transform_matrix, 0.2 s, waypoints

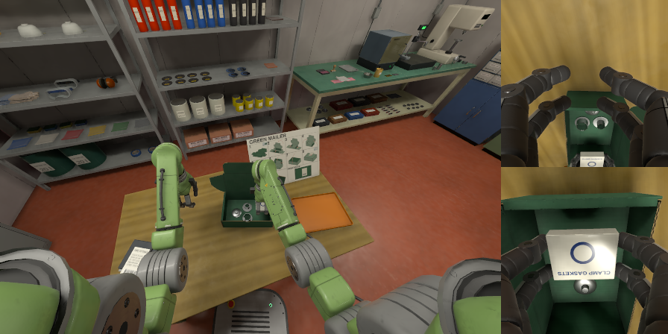R 499 -40 96, -1 -1 -100, -100 -3 1, 64, tips 18 -42 147, 18 39 146, -18 39 146, -18 -41 147. L 463 265 200, 0 1 -100, 100 3 0, 29, tips 18 23 147, 18 -22 147, -18 -22 147, -18 22 146. Base. Camera 111 4 817, 65 1 -76, 2 -100 0
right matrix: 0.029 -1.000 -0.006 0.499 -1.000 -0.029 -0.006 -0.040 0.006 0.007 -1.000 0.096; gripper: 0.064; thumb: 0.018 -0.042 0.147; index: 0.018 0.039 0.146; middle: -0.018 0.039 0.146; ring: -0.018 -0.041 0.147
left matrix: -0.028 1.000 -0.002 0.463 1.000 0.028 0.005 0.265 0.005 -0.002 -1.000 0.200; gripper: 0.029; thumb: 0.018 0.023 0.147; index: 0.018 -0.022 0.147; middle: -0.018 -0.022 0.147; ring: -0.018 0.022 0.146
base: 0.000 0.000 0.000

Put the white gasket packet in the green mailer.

right matrix: 0.025 -1.000 0.003 0.500 -1.000 -0.025 0.002 -0.041 -0.002 -0.003 -1.000 0.051; gripper: 0.049; thumb: 0.018 -0.033 0.146; index: 0.018 0.025 0.144; middle: -0.018 0.026 0.144; ring: -0.018 -0.026 0.145
left matrix: -0.028 1.000 -0.002 0.463 1.000 0.028 0.005 0.264 0.005 -0.002 -1.000 0.200; thumb: 0.018 0.022 0.147; index: 0.018 -0.022 0.146
